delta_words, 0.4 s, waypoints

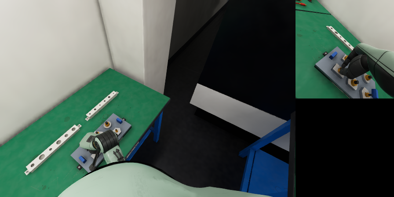R -282 738 246, -2 100 2, -91 -2 42, 0, tips 19 43 149, 22 66 151, 8 53 82, -13 49 73. Base. Camera 819, 0 77 63, 100 0 0

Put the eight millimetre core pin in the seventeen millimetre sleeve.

R down 2 tipaway 0t501505499i501495498m500500501r500500500 B500500500
